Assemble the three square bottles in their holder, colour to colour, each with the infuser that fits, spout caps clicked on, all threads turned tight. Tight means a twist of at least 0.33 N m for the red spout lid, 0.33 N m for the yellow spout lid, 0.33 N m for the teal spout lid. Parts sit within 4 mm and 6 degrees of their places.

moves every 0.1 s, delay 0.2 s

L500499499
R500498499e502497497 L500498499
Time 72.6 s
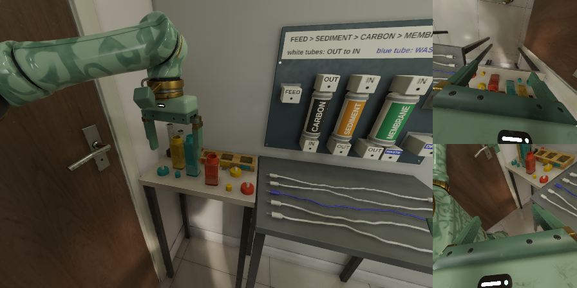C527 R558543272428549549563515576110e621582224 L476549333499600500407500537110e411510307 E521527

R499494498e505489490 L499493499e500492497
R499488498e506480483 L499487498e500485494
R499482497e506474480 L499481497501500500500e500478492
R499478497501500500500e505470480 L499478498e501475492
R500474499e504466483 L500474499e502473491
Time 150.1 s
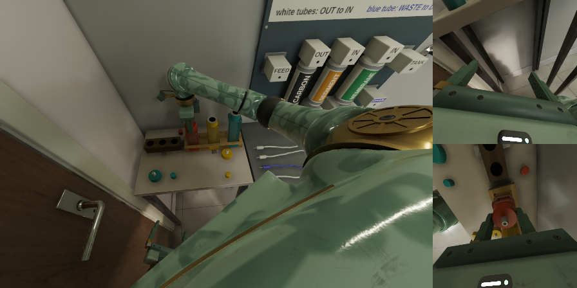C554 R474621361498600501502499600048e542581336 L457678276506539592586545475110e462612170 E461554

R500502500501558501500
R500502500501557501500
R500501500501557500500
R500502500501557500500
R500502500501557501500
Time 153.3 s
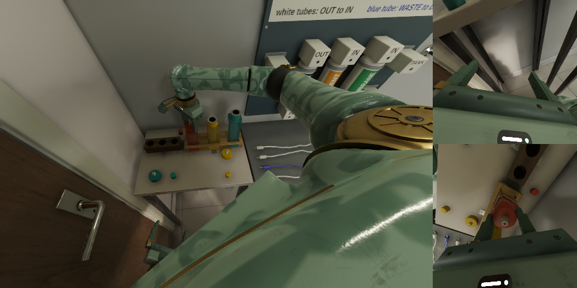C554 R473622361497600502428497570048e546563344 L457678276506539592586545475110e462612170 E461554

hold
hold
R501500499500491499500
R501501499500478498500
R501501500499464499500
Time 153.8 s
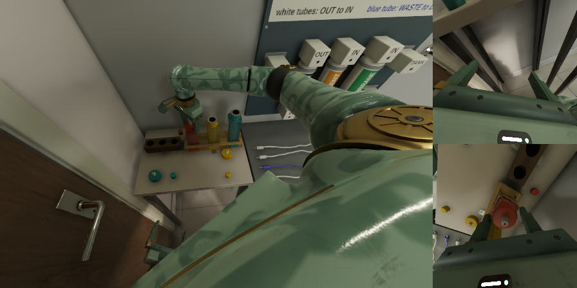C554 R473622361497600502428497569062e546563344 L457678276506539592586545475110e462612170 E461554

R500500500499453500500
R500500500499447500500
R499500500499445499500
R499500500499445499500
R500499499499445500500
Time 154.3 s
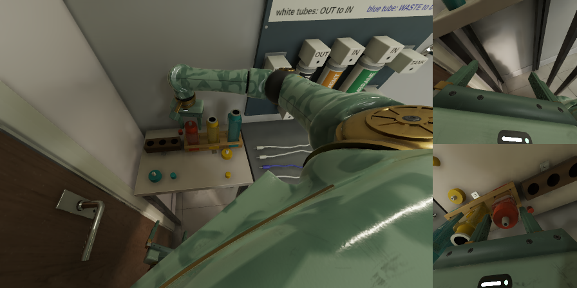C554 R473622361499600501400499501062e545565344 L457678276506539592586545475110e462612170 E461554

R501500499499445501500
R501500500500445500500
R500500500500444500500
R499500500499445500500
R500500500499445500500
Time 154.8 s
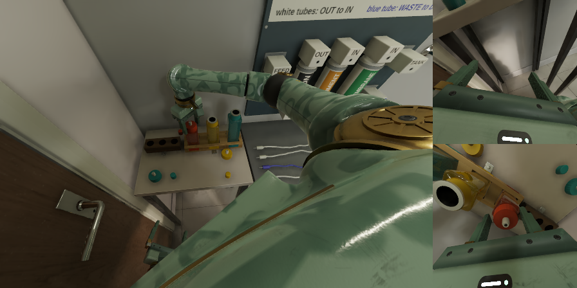C554 R473622361499600501444500417062e545567343 L457678276506539592586545475110e462612170 E461554

R501499500499445500500
R500499499499445501500
R500500499499445500500e499508496
R500500500500445500500
R500500500500445500500
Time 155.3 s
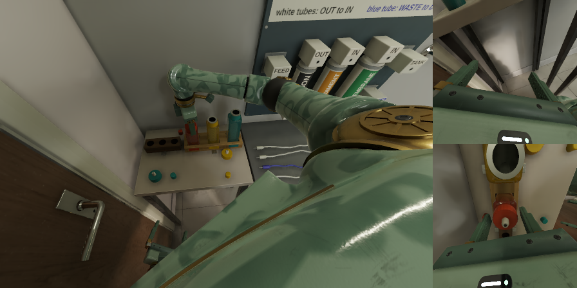C554 R473622361499600500538500408062e544569342 L457678276506539592586545475110e462612170 E461554

R500500500499445500500
R500499500499445500500
R500500500499445501500
R500500499499445501500
R501500499499444500500
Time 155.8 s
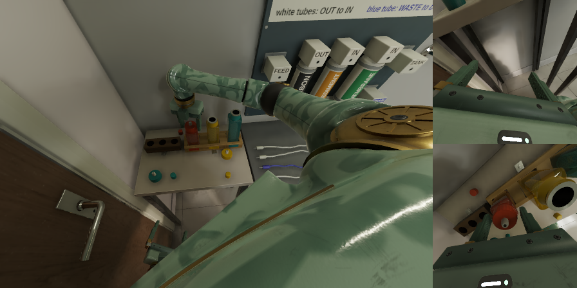C554 R473622361500600500598500481062e544573340 L457678276506539592586545475110e462612170 E461554

R500499500500445500500
R500499500500451501500
R500500500499459500476
R501500500499473500500
R500500500500488500500
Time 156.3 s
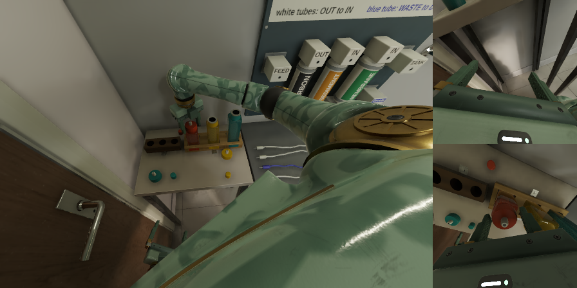C554 R474623361499600500573500568060e544575339 L457678276506539592586545475110e462612170 E461554

hold
hold
hold
R500500500500505500500
R500500500500523500500
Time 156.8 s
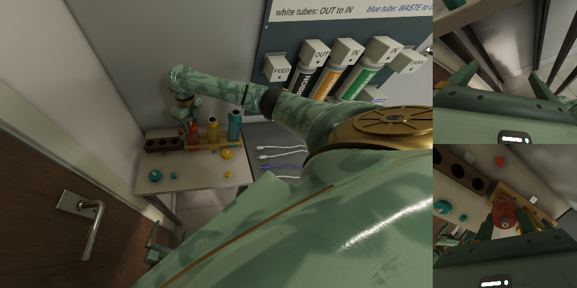C554 R474623361500600500561500580048e543575339 L457678276506539592586545475110e462612170 E461554

R500501500500542500500
R501502500501551500500
R501503500501552500500
R501503500501552500500
R501502500501553499500
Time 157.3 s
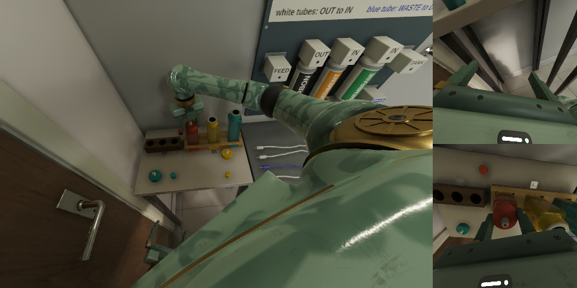C554 R473623361499600500595501533048e543574340 L457678277506539592586545475110e462612170 E461554

R501502500501553499500
R501502500501553499500
R502502500501553499500
R502502500501550499500
R502502500501541499500
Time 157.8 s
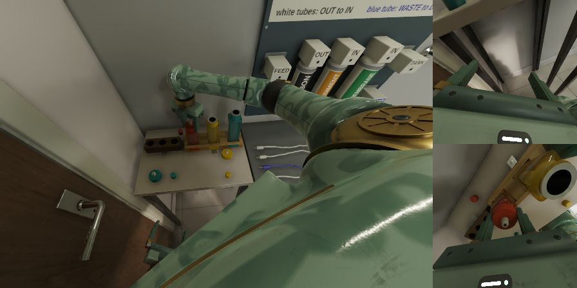C554 R473623361499600500582501442048e544571341 L457678276506539592586545475110e462612170 E461554

R502502500501532498500
R502502500501525498500
R502502500500521499500
R502502500500519499500
R502503500501519499500
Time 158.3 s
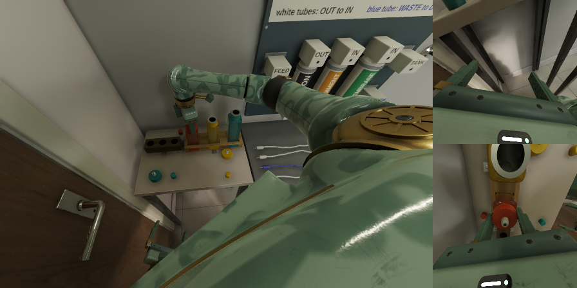C554 R473623361499600500532501405048e545569342 L457678276506539592586545475110e462612170 E461554

R502502500501519499500
R502502500500519499500
R502502500500519499500
R502502500501519498500
R502503500501519498500
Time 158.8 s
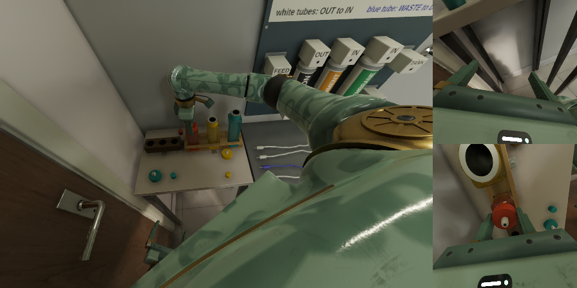C554 R473623361498600500498500400048e545568343 L457678276506539592586545475110e462612170 E461554

R502502500500519499500
R502502500500519499500
R502502500501519499500
R502503500501519499500
R502502500501519499500
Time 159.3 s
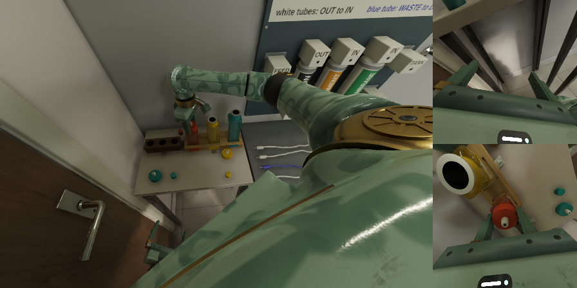C554 R473623361498600500464499407048e545567343 L457678276506539592586545475110e462612170 E461554

R502502500500519499500
R502503500500519498500
R502502500501519498500
R502502500501519498500
R502503500501519499500
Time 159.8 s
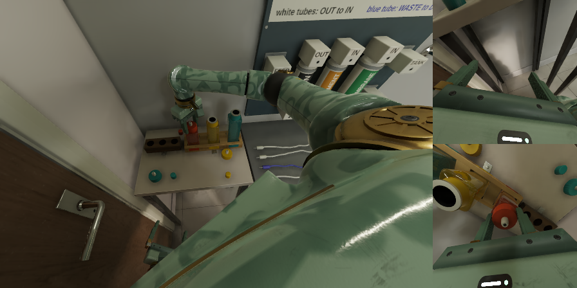C554 R473623361498600500434499425048e545566343 L457678276506539592586545475110e462612170 E461554

R502503500501519499500
R502502500501519498500
R502502500500519498500
R502502500500519498500
R503503500501519498500
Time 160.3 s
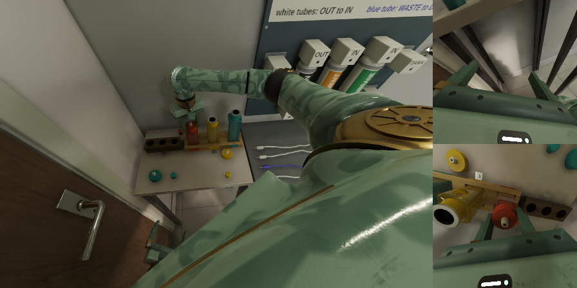C554 R473623361498600500412498452048e545565344 L457678276506539592586545475110e462612170 E461554

R503503500501519498500
R502502500501519498500
R502502500501519498500
R502503500501519498500
R503503500500519498500
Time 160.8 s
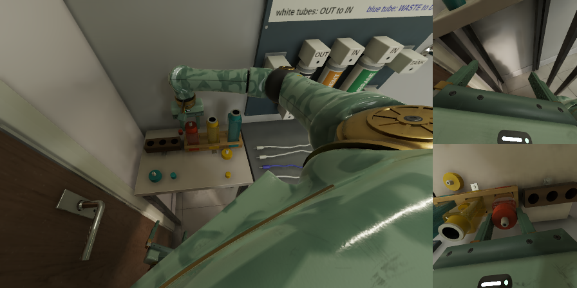C554 R473623361498600500401498485048e545564344 L457678276506539592586545475110e462612170 E461554

R503503500500519498500
R503502500500519497500
R502503500501519497500
R502503500501519497500
R503502499500519498500
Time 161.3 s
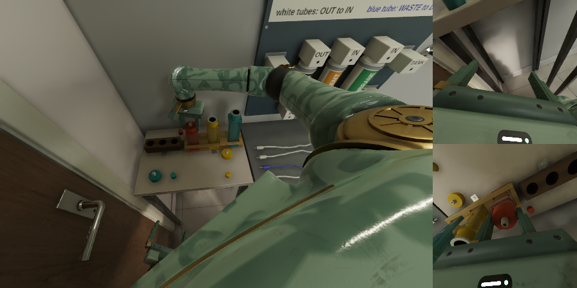C554 R473623361497600500402497520048e546563344 L457678276506539592586545475110e462612170 E461554

R503502499500519498500
R503503500500517498500
R502502500500511497500
hold
hold
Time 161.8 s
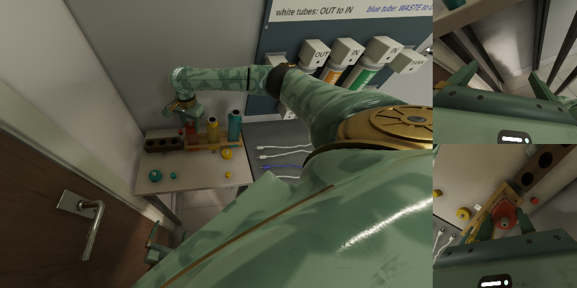C554 R473623361497600500413497550048e546562345 L457678276506539592586545475110e462612170 E461554

hold
R503503499500504498500
R503503499500508498500
R503502499499511498500
R503502499499512498500
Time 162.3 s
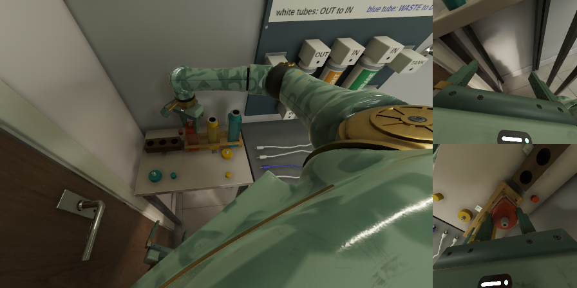C554 R473623361498600501416497554048e545562345 L457678276506539592586545475110e462612170 E461554

R502502499499512498500
R502502499500512498500
R501499500500497500500
hold
hold
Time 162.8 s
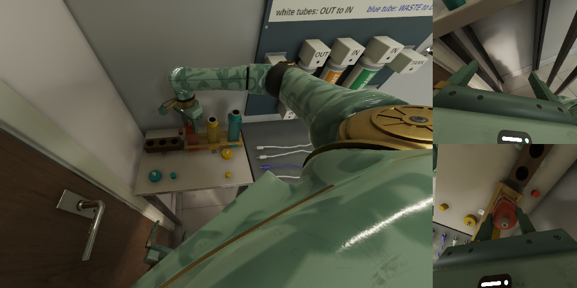C554 R473623361498600501426498567048e545561345 L457678276506539592586545475110e462612170 E461554

hold
hold
R500500499500499500514
hold
hold
hold
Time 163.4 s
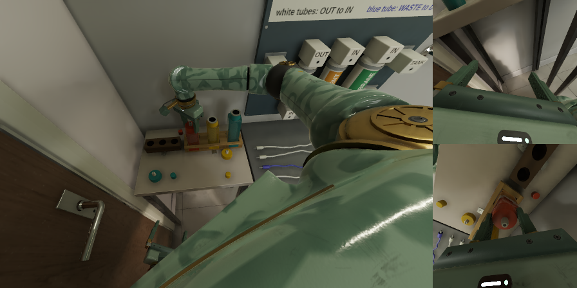C554 R473623361498600500421498562061e545561345 L457678276506539592586545475110e462612170 E461554

R500492500
R500479500
R494472493500496500507
R483475481500488500500
R473489468500480499500
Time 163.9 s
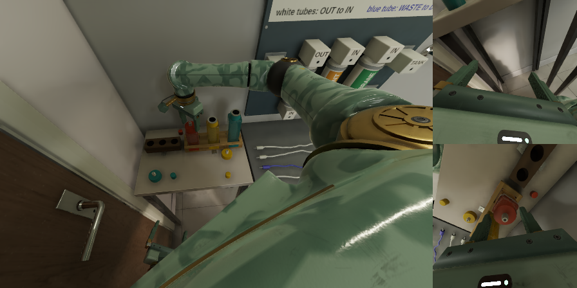C554 R473618361498600501421498561061e546559346 L457678276506539592586545475110e462612170 E461554

R467508461500476499500
R464522458500474500500
R464528459500474500500
R465529459500474500500
R465530459500474500500
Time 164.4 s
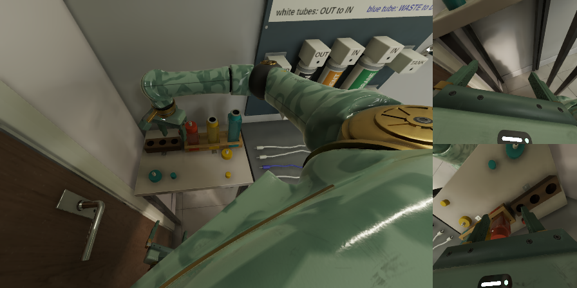C554 R458619343498600500404498527068e533560344 L457678276506539592586545475110e462612170 E461554

R467529461500475501500
R470525465500478501500
R477522472500482501500
R484519480500487501500
R490516488500492501500
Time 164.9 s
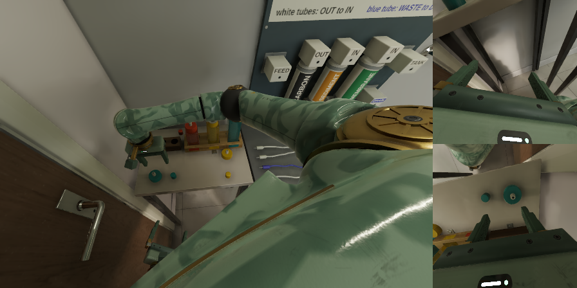C554 R440634324499600500401499484068e515571334 L457678276506539592586545475110e462612170 E461554

R495511494
R499506498500499500500
R500502500
hold
hold
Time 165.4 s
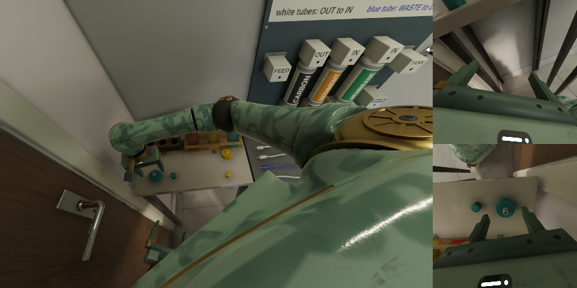C554 R437640320499600500403499474068e509575328 L457678276506539592586545475110e462612170 E461554

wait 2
R500506501
R499513501501501501500
R499520501
R499522501
R500519501
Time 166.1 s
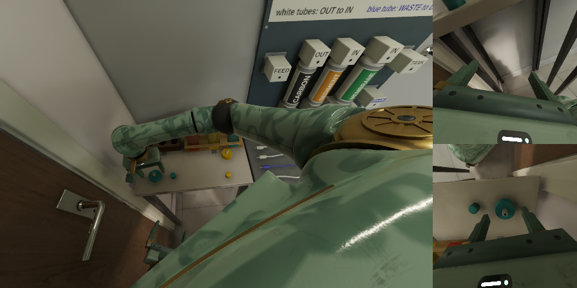C554 R436644320498600501403498475068e509576327 L457678276506539592586545475110e462612170 E461554

R500513500
R500506500
hold
hold
R500500500500500500469
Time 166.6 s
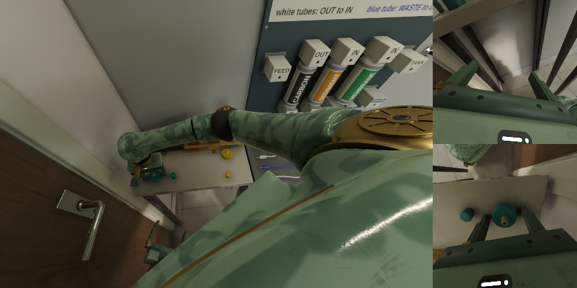C554 R436651320498600501403498475068e508580324 L457678276506539592586545475110e462612170 E461554

hold
hold
hold
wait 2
R502486500
R506472502500497500500
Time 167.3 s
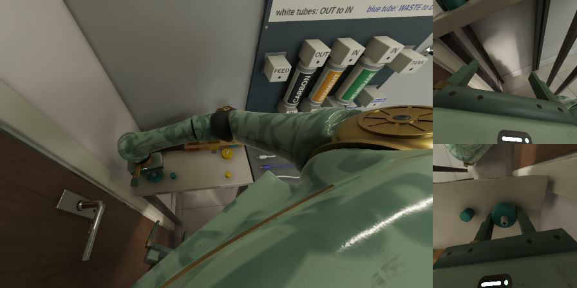C554 R436651320498600501403498475048e508580324 L457678276506539592586545475110e462612170 E461554

R520463511500489500500
R534462520500481500500
R544463525500476499500
R547465526499474499500
R547466526499474499500
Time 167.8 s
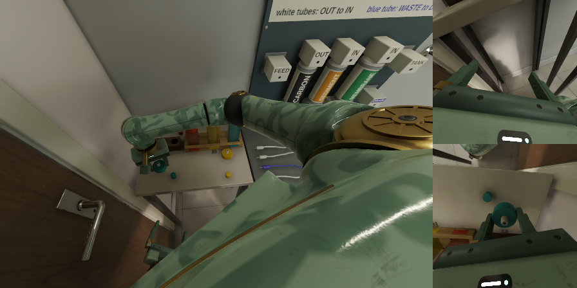C554 R446636326496600502409498458048e517574333 L457678276506539592586545475110e462612170 E461554

R547466526500474499500
R548466527500474499500
R548466527500474499500
R548466526500474499500
R548467526500473498500e546482502
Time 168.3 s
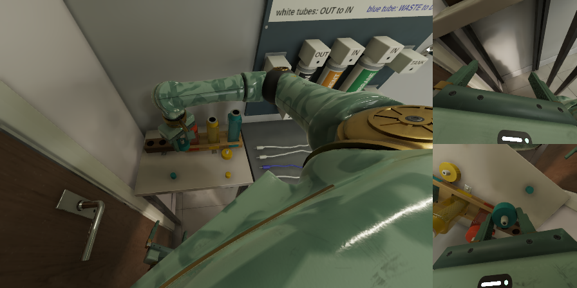C554 R470619339496600501438499422048e542564344 L457678276506539592586545475110e462612170 E461554

R549470527500472499500e546486497
R550473528500472499500e547485494
R552476529500472499500
R552479529500471499500
R548484527500473499500
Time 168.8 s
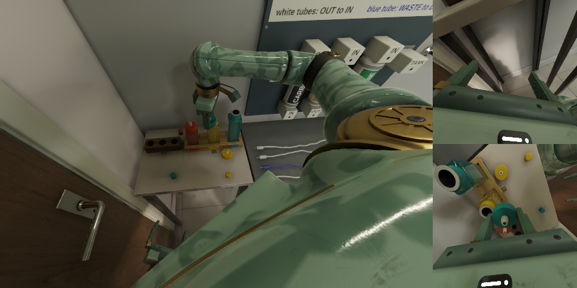C554 R495603353497600502482501402048e567555344 L457678276506539592586545475110e462611170 E461554

R542489523500477499500
R531499517500483499500
R520508511501489500500
R509510506501495500500
R503508501
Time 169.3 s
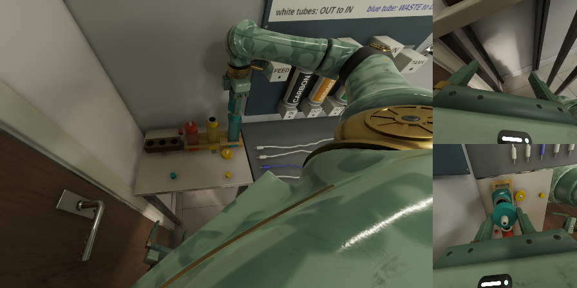C554 R516598364497600501522502402048e585549338 L457678276506539592586545475110e462612170 E461554

hold
R500501499
hold
R500500500
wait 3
R500500500
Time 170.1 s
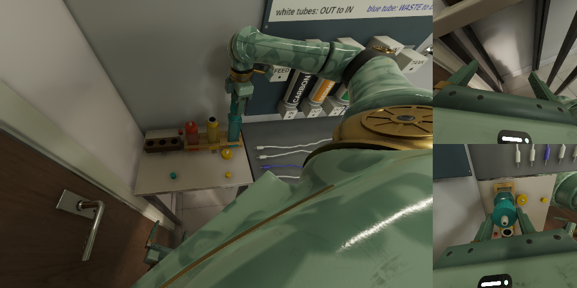C554 R518601365497600502524503403048e587550337 L457678276506539592586545475110e462612170 E461554

R499502501
R499504501
R500505500499499500500
R500505500
R500505499500500500500
R500505499
R500504500
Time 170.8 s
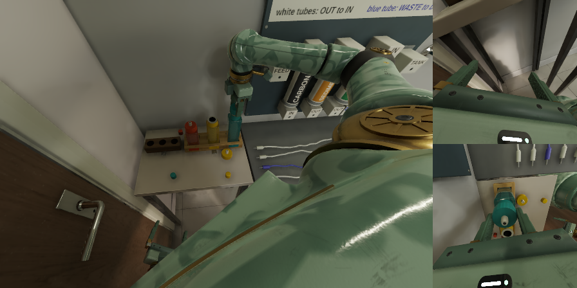C554 R518603366497600501525502403048e586550337 L457678276506539592586545475110e462612170 E461554

R500504500
R500505500
R500505499
R500504500
R500503500
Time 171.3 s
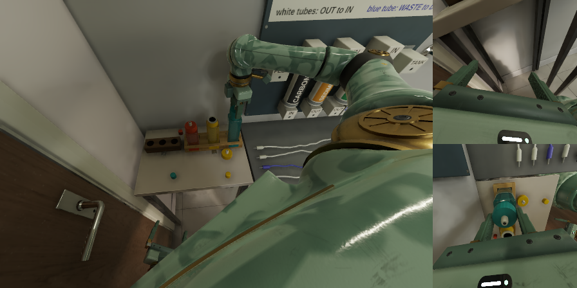C554 R518606366497600502525502403048e586551337 L457678276506539592586545475110e462612170 E461554

hold
hold
R499503500500501500500
R500502500500516500500
R500502500500537500500
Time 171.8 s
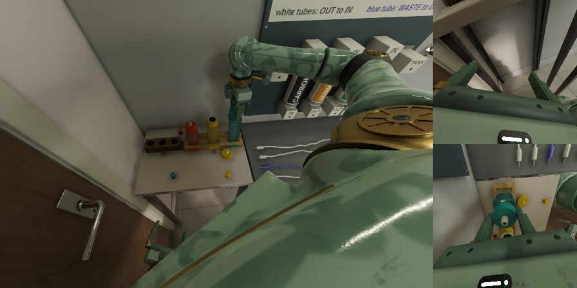C554 R518607366497600502525502403048e586552337 L457678276506539592586545475110e462612170 E461554

R500502500500551500500
R500501500500556500500
R500501500499556501500
R500501500499556501500
R500501500499556500500
